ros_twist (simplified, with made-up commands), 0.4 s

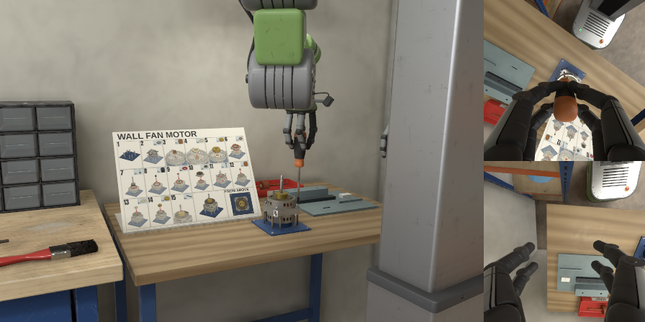R 380 -508 206, 0 1 -100, 5 100 1, 90, tips 18 -53 146, 18 53 147, -18 53 147, -18 -53 147. L 460 -171 245, -1 0 -100, -38 92 0, 7, tips 19 12 146, 18 -11 145, -18 -10 146, -18 12 146. Base. Camera -458 600 423, 83 -52 -19, -53 -85 1

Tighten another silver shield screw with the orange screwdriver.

right_twist: {linear: {x: -0.001, y: 0.000, z: 0.001}, angular: {x: 0.00, y: 0.00, z: 0.00}}
right_gripper: {position: 0.091}
right_thumb: {thumb_x: 0.000, thumb_y: 0.000, thumb_z: 0.000}
right_index: {index_x: 0.000, index_y: 0.000, index_z: 0.000}
right_middle: {middle_x: 0.000, middle_y: 0.000, middle_z: 0.000}
right_ring: {ring_x: 0.000, ring_y: 0.000, ring_z: 0.000}
left_twist: {linear: {x: 0.004, y: -0.002, z: 0.000}, angular: {x: 0.01, y: 0.00, z: 2.02}}
left_gripper: {position: 0.000}
left_thumb: {thumb_x: 0.000, thumb_y: -0.003, thumb_z: -0.001}
left_index: {index_x: 0.000, index_y: 0.000, index_z: 0.003}
left_middle: {middle_x: 0.000, middle_y: 0.001, middle_z: -0.003}
left_ring: {ring_x: 0.000, ring_y: 0.000, ring_z: 0.000}
cmd_vel: {linear: {x: 0.000, y: 0.000}, angular: {z: 0.000}}
